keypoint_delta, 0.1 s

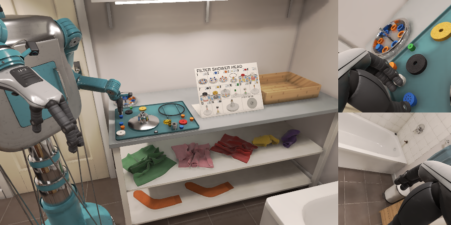R -228 236 363, 0 100 0, 88 0 -48, 96, tips 15 -12 123, 21 106 124, 4 106 125. L -309 611 1183, 0 100 0, 21 0 -98, 28, tips 15 -25 124, 24 -69 125, 7 -69 126. Base. Camera 1465, -1 47 88, 100 3 0

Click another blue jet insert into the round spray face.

L499513500500500494498500503t500500500i500500500m500500500 B500500500
